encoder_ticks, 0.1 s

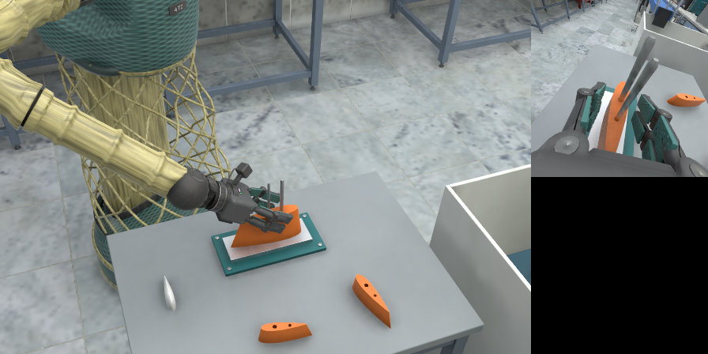R joints 115 57 36 103 -1 -20 85, 786 -263 102, 39 72 -57, 88 -47 0, 55. Torso joints 704. Camera 1422 -1007 1104, -49 55 -68, 74 67 0
3354,2695,2461,3223,2032,1826,3012,55,704

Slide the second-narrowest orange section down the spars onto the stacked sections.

3439,2702,2398,3254,2028,1838,3053,55,704
